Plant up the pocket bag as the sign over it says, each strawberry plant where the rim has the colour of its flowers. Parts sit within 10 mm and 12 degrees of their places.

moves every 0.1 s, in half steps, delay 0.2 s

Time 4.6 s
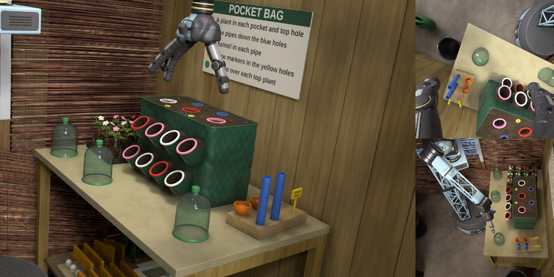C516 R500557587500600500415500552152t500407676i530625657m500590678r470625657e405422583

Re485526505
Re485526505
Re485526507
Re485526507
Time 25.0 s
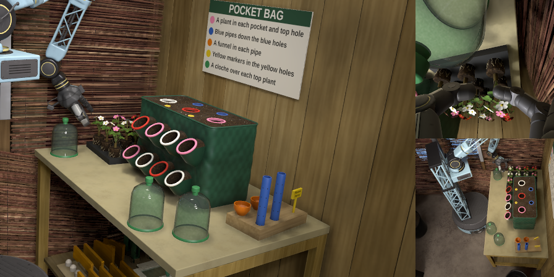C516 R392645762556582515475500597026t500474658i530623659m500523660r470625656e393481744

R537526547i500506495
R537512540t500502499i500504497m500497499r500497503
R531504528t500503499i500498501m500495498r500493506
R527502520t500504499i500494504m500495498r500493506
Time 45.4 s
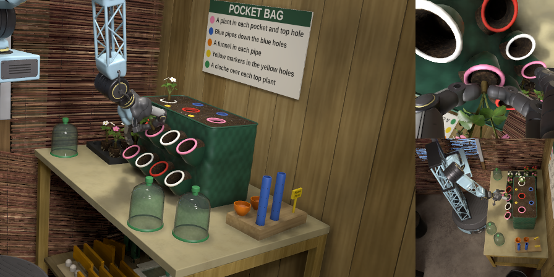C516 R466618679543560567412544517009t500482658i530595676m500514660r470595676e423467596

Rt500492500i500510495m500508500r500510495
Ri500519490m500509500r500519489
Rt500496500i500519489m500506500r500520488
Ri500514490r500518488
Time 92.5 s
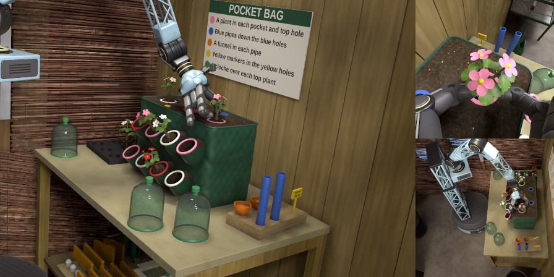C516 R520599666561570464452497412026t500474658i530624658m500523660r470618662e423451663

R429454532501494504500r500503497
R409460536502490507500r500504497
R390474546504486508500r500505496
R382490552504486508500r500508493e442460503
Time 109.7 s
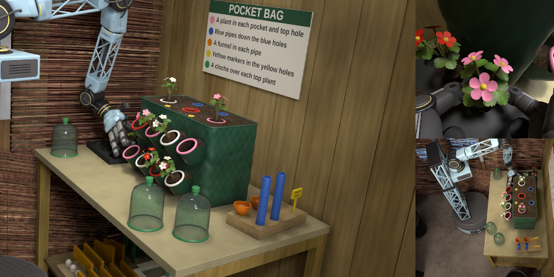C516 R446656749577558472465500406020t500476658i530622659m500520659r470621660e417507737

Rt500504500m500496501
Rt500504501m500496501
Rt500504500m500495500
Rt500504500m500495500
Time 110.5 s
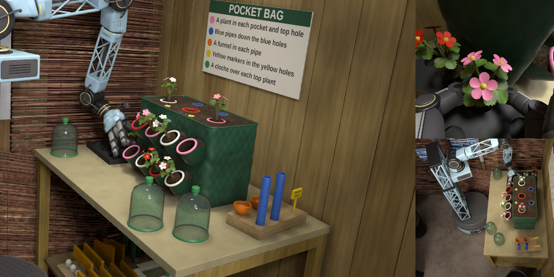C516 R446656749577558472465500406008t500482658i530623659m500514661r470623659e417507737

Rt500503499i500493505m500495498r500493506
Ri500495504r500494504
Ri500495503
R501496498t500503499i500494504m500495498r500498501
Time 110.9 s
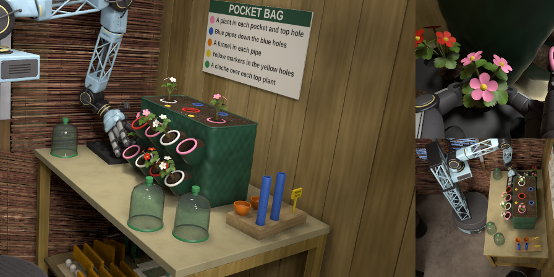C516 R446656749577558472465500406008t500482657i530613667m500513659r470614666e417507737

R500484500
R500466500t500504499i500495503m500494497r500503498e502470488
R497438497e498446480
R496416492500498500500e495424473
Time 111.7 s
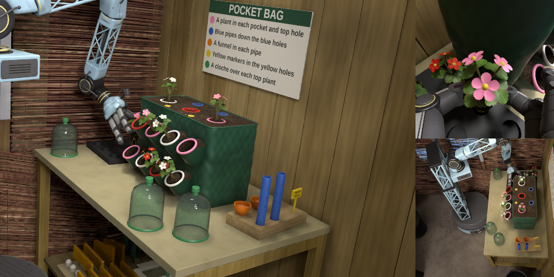C516 R445639748577557474467501406007t500483658i530603673m500513660r470605673e416491732

R497374480501494496500e462386438
R497376478i500498501
R500378475501496498500i500498501
R502382471501496496500
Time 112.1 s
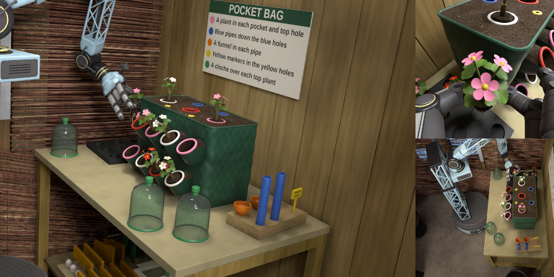C516 R444616744579557477470503405007t500483658i530598675m500513660r470605672e409466720

R509390461501494496500
R520398450501494496500
R533404435501494496500e450416402
R547414419501494496500e450424395
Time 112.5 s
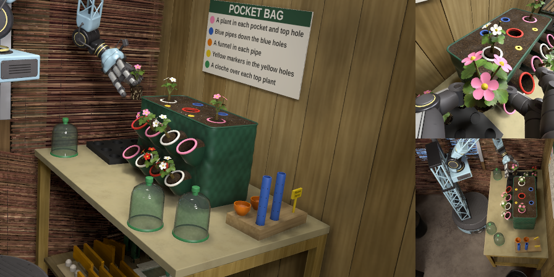C516 R444588738581555481475504403007t500483658i530595676m500513660r470605672e398445704

R562426409501492496500e451436398
R574444409501490496500e462452410
R587464416502490494500e484468424
R600488421503488492500e515492440
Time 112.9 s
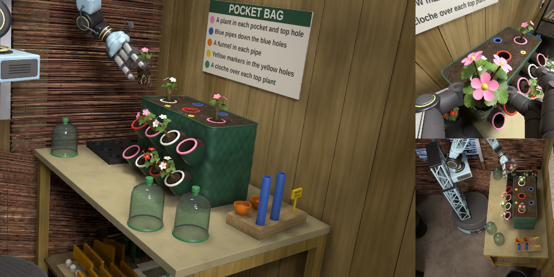C516 R453571722583553486480506402007t500483658i530595676m500513660r470605672e387429684

R604506426505484493500e538508446
R599516431505480491500e557518448
R589520434504480489500e565526447
R574526433504478489500e570532444
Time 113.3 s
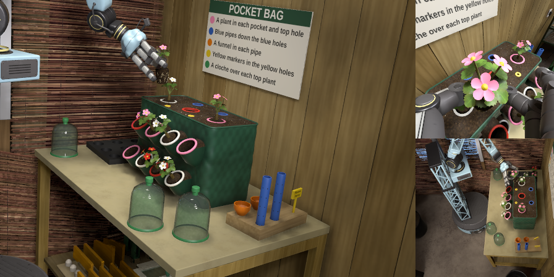C516 R472567706586550495489508401007t500483658i530595676m500513660r470605672e388426670

R564526433505478487500e569534435
R552526429505476487500e569538429
R540526429505474485500e566542421
R530526426505474485500
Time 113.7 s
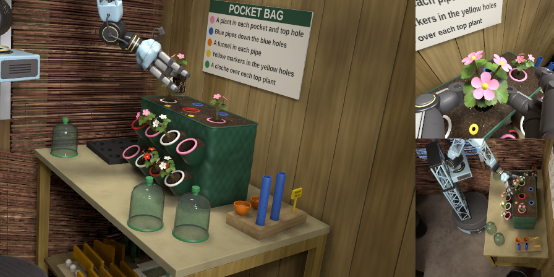C516 R488571692589544509504511401007t500483658i530595676m500513660r470605672e400431659

R518526424506472483500
R508524418504472482500
R498526415504470482500
R494528413503470480500
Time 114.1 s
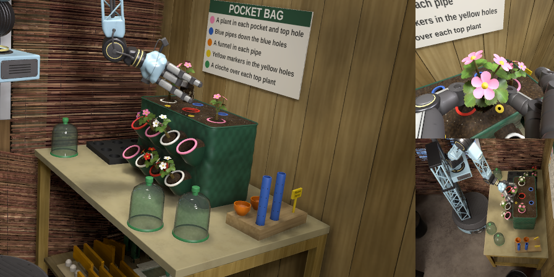C516 R494576677590535526523512403007t500483658i530595676m500513660r470605672e412439642

R491530410504470478500
R493538406502468477500
R492544402500466475500
R494554402500466475500
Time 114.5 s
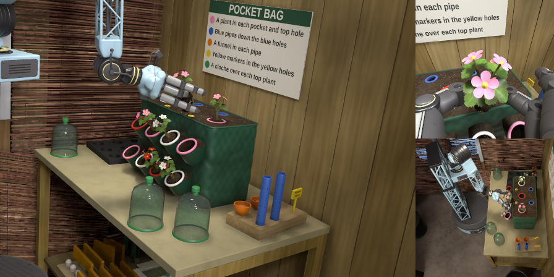C516 R493581660587522544543508410007t500483658i530595676m500513660r470605672e420451622

R495562407499468474500
R492564425498470476500
R492560444498476480500
R494550468498482487500
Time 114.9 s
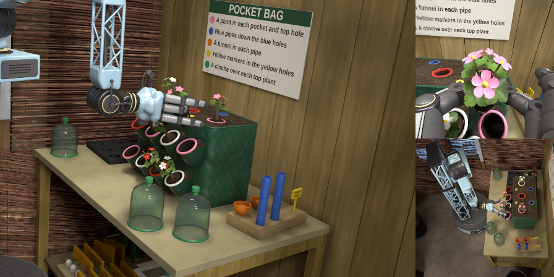C516 R491591641577509563563498423007t500483658i530595676m500513660r470605672e428469602

R495536485499488491500
R497518497
R498508499499500497500
hold
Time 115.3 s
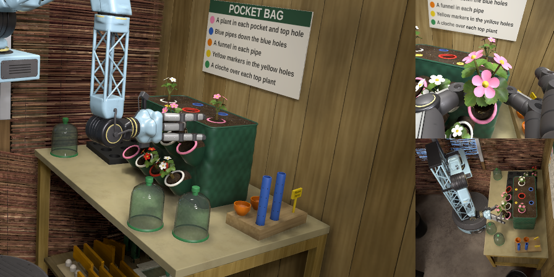C516 R490601633568502573573490432007t500483658i530595676m500513660r470605672e433485593

hold
hold
hold
R503504503501500496500
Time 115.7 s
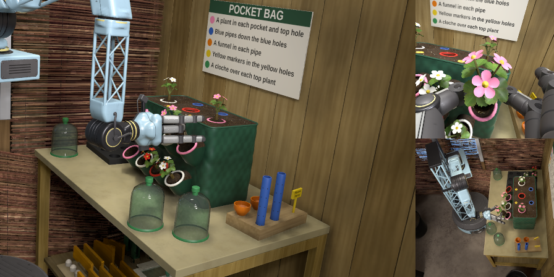C516 R490602633568501573573489433007t500483658i530595676m500513660r470605672e433486593

R506512506505500493500
R510518508
R512522508501502496500
R514526514
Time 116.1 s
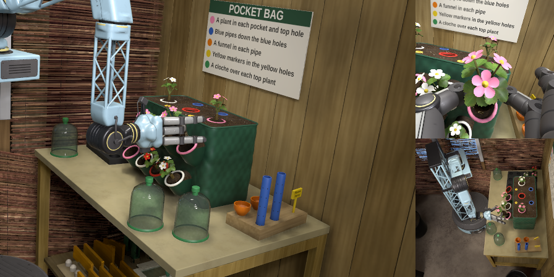C516 R490603634568498573573488432007t500483658i530595676m500513660r470605672e434488592

R517534517
R523540519
R523544519t500502499m500495498r500502498
R519538517500500500500t500501500m500498499r500501499
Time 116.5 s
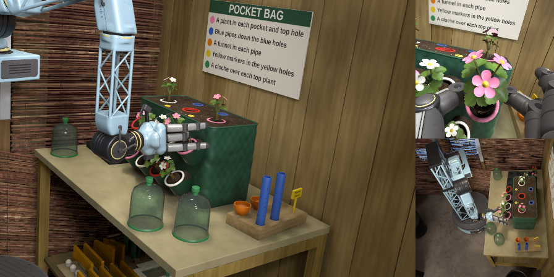C516 R494609637568497573572487432007t500483658i530595676m500513660r470605672e437495592

R515528512t500499500m500501500r500501500
R508514507
R501504503t500499500
Rt500499500m500501500
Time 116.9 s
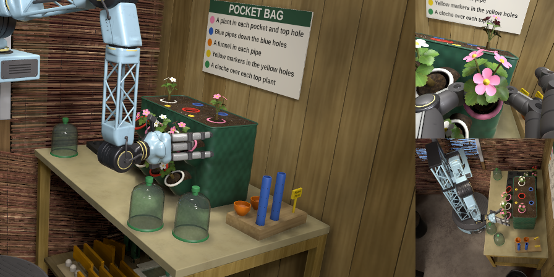C516 R498616639568497573572487432008t500482658i530595676m500514661r470602674e440503593

Rt500496500i500502499m500504500
Rt500492500i500511494m500509500r500508495
Rt500492500i500517491m500509500r500514490
Rt500496500i500519489m500506500r500515489
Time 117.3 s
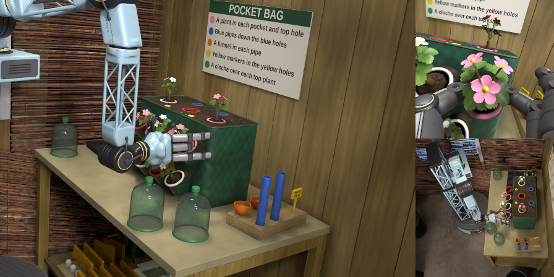C516 R498617640568497573572487432014t500479658i530596676m500516660r470605672e440503593

Ri500515489r500510492
Ri500510492r500508493
Ri500508493
R495504496i500506495r500504496
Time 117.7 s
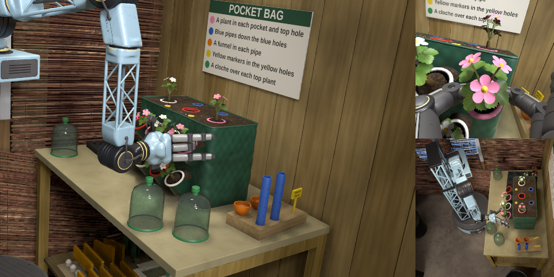C516 R498617640568497573572487432027t500474658i530617663m500524660r470620661e440503593

R486512486r500505496
R471518479
R457522477
R444518478r500501499
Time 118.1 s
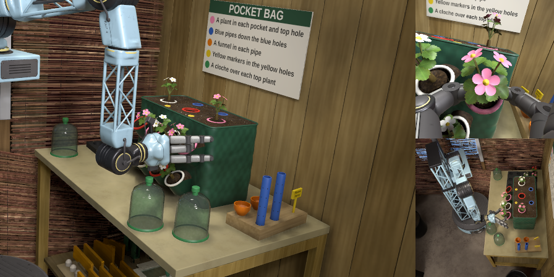C516 R497618639568497573572487432027t500474658i530624657m500524660r470621660e440504593

R435506479
R429484484499502504500
R426456489499506508500
R433432498498510512500
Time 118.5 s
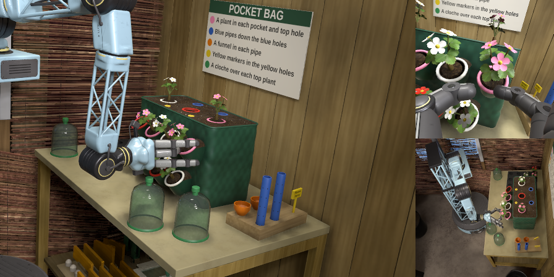C516 R484620634569498573572487432027t500474658i530625657m500524660r470625657e439507588

R451418512498512512500
R476414532495514513500
R505414553495514513500
R525414568495514515500
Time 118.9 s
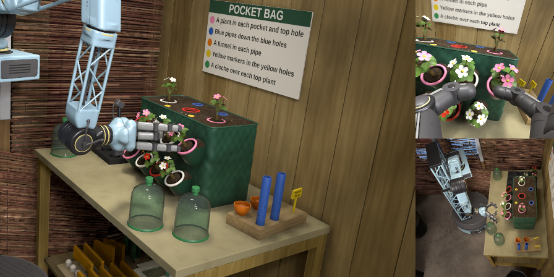C516 R472607634574505567567491426027t500474658i530625657m500524660r470625657e433491588

R539420582495516515500
R547430591495518515500
R549444602495518515500
R549456608495518515500
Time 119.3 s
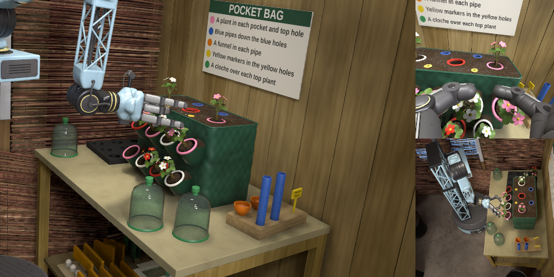C516 R478591648580515558559495419027t500474658i530625657m500524660r470625657e427467603

R545466613493520514500
R540470616493522514500
R527472617494522517500
R513470615494524517500
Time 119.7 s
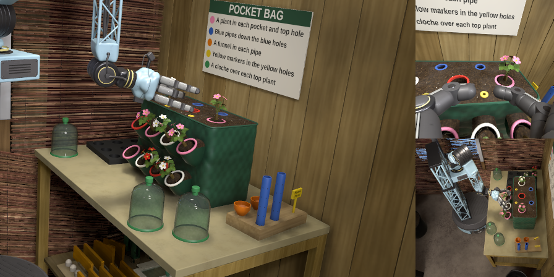C516 R488583669585526546548498412027t500474658i530625657m500524660r470625657e422451625

R496468609494524517500
R481470603494524517500
R464472597495522515500
R447476596495522513500
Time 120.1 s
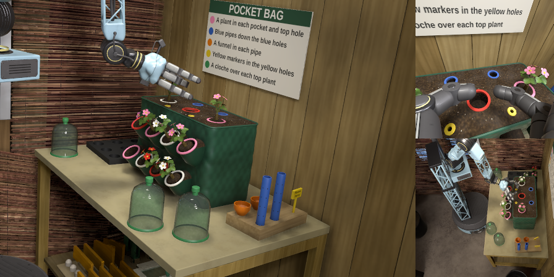C516 R490577692587537531534500406027t500474658i530625657m500524660r470625657e413440647

R433480595495520513500
R421488593496520511500
R412504592499518510500
R410524587499516510500
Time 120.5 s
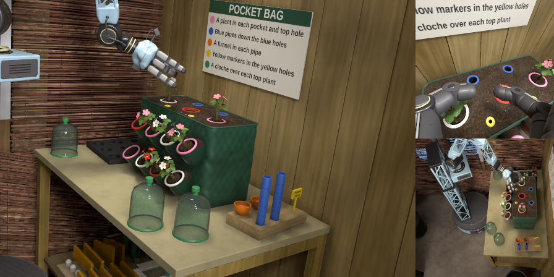C516 R479573711587546517520500402027t500474658i530625657m500524660r470625657e400432665

R415548585497514508500e511532582
R425568582498512506500e536554591
R432582580500512506500e546570599
R439588578500510506500
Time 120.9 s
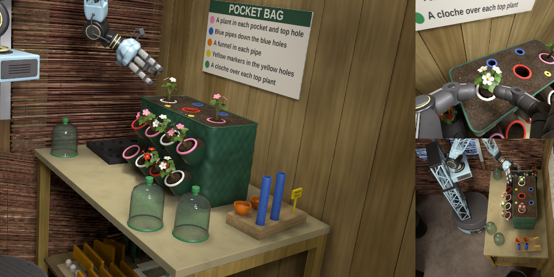C516 R463577726586551509510500401027t500474658i530625657m500524660r470625657e396433682

R439592576500510506500
R444596576501510504500
R449600573501510504500
R455602573499508504500
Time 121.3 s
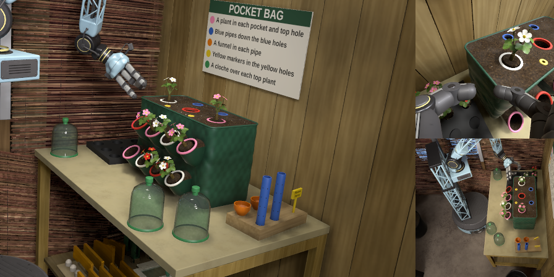C516 R449597744584555501501500400027t500474658i530625657m500524660r470625657e405448702

R461604573501506504500e520608588
R471604577501504503500e516610580
R481598572501504503500
R488584566
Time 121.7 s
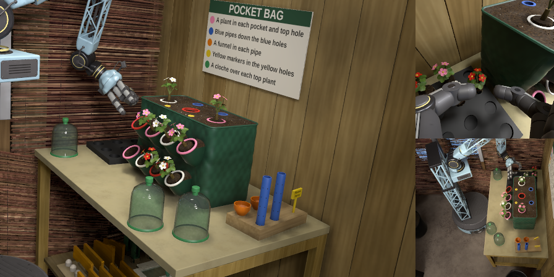C516 R441615758582556496496500400027t500474658i530625657m500524660r470625657e409470723

R493564550
R499544534502500501500
R500524519
hold
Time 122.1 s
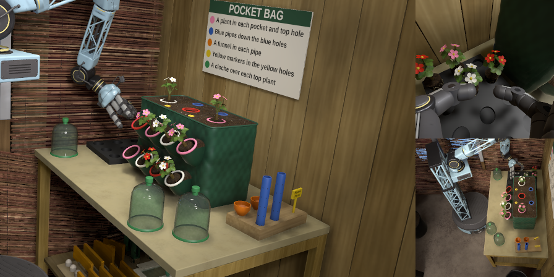C516 R438634772582557494493500400027t500474658i530625657m500524660r470625657e410488735

hold
hold
hold
R500512500
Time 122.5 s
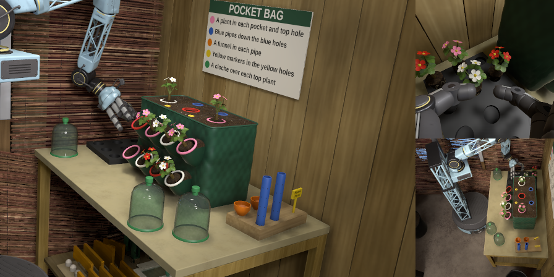C516 R438636773582557495493500400027t500474658i530625657m500524660r470625657e410492737

R500528500
R502552501
R503568503
R511570510
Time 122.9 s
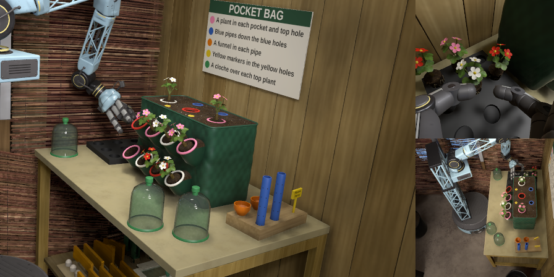C516 R438638773582557495493501400027t500474658i530625657m500524660r470625657e410494738

R521560518
R536542525
R546530527t500502500m500498499e519532494
R548514521t500501500m500497499r500499501
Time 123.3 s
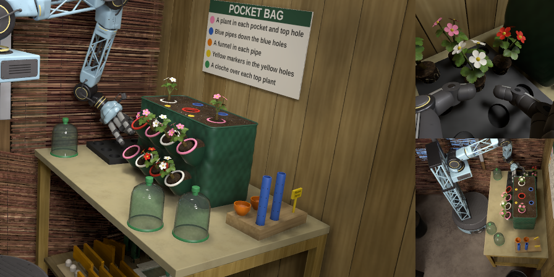C516 R441653776582557494493500400027t500474658i530625657m500524660r470625657e411506742

R541508510t500503499i500495504m500495498r500495504
R532500505t500502500i500500499m500498500r500500499
R525502502t500499500i500501499r500501499
R515500501t500501499i500500501m500497499r500500501
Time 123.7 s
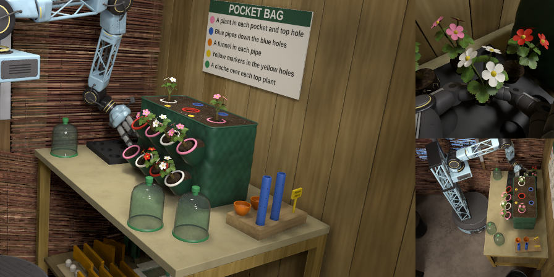C516 R450656779582557494493500400021t500476657i530622659m500520659r470622659e414511741

Rt500502500i500501499m500499500r500501499
Rt500501500m500499500
Rt500502499i500498501m500497499r500498501
Rt500502501i500504496m500498501r500504496
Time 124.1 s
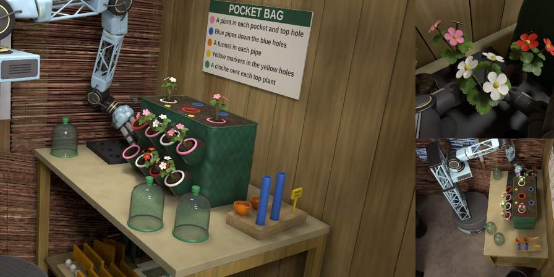C516 R453656780582557495493501400019t500477657i530622660m500519659r470622660e416511740

Rt500504501m500496501
Rt500504501m500496501
Rt500505500m500495500
Rt500504500m500495500
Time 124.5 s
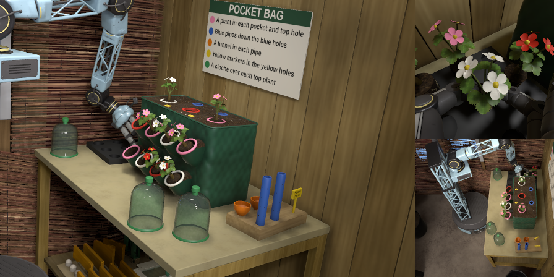C516 R453656780582557495493501400015t500479658i530619662m500517660r470619662e416511740

Rt500500499m500499500
Rt500501499i500504497m500497498r500504497
Rt500502498i500499501m500494496r500499501
Ri500494504m500495497r500494504
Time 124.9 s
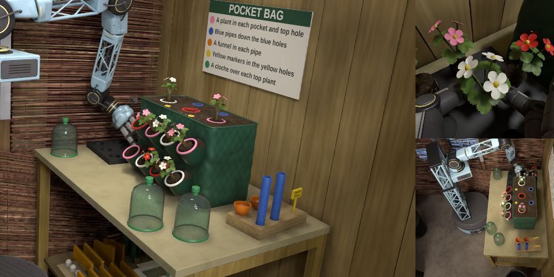C516 R453656780582557495493501400009t500482658i530620662m500514661r470619662e416511740

Rt500504498i500491507m500494497r500491507
Ri500492506r500492506
Ri500492505r500492505
R500496500t500503499i500492505r500493505
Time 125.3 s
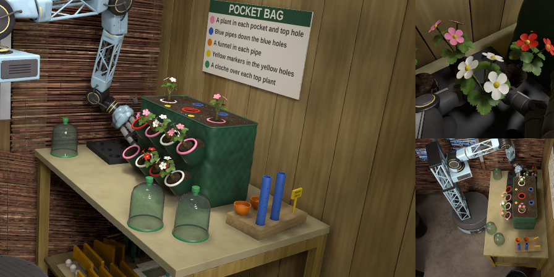C516 R453656780582557495493501400007t500482657i530614666m500512660r470614666e416511740

R500484500i500493504r500494504
R498470499i500493504r500495503
R492456493i500494503r500499501
R483450483501500496500i500495503r500499500
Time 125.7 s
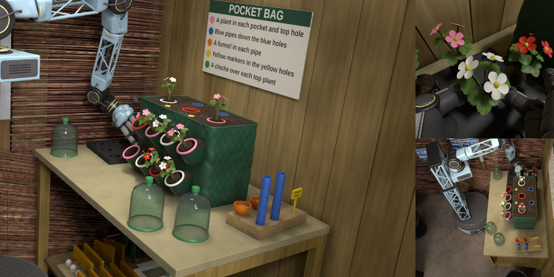C516 R453654780582557495493501400007t500482657i530605672m500512660r470606672e415510739

R467448461505500493500i500496502
R453452435508500488500
R449458410512500485500r500497502
R454464397512502483500i500498500r500495502
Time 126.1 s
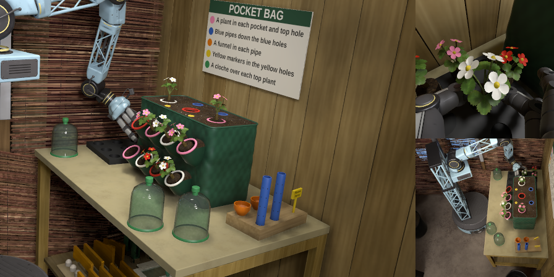C516 R448644774583555496494503400007t500482657i530598675m500512660r470603673e414501738

R463468387512502483500e504494495
R471470384512502483500i500498501r500498501
R479474380512502483500r500496501
R483476380510502482500
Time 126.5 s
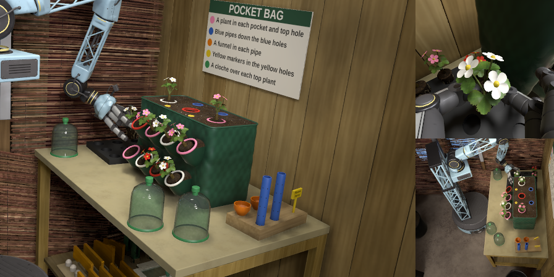C516 R439636753589546501495513401007t500482657i530596676m500512660r470598675e413496737

R487478381510502482500
R492482378512502483500
R496490378512502483500e493558527
R503498378512504483500e456568559
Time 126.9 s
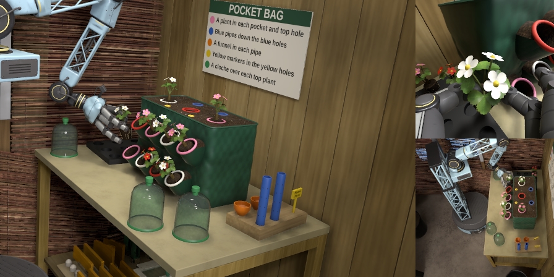C516 R435631729593536504496521402007t500482657i530595677m500512660r470594676e415499736

R512508381513502481500e439590576
R523516381512504483500e448610564
R540522385510504482500e488620530
R551524397510504484500e526610492
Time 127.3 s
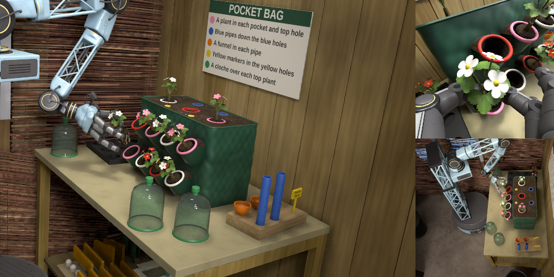C516 R436631705597524507499531405007t500482657i530595677m500512660r470594676e410512745

R558518414508502488500
R557510435505502491500
R546500461505502493500
R534498482
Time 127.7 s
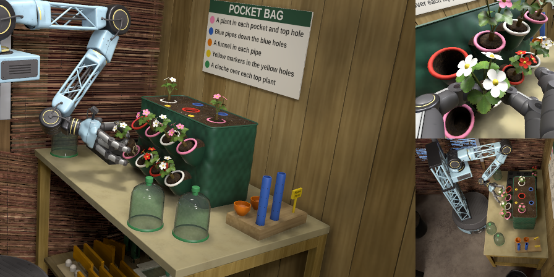C516 R446634685599515507501538407007t500482657i530595677m500512660r470594676e412534746

R517498493
hold
hold
R500500500
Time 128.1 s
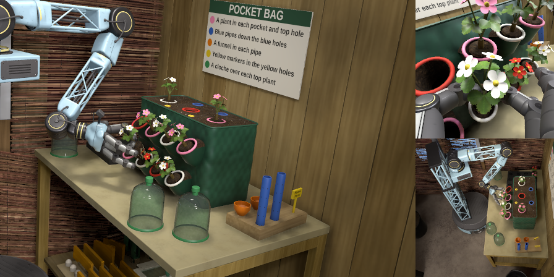C516 R452634681599512507502539408007t500482657i530595677m500512660r470594676e417536742

hold
R505506504499502496500
R508514507500502494500
R512520508
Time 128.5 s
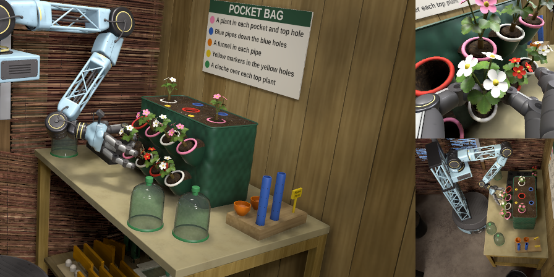C516 R452634681599512507501539408007t500482657i530595677m500512660r470594676e417536742

R512524508501502498500
R515528512
R518534515500500500500
R524540517
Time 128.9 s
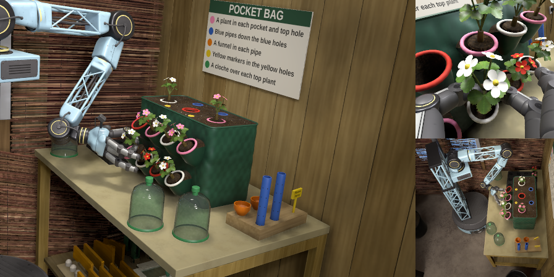C516 R455639683599509505501539408007t500482657i530595677m500512660r470594676e417539741

R524544517t500502499m500496498
R520536516t500501500m500498500e495520502
R512526513t500499500m500501500
R508514507
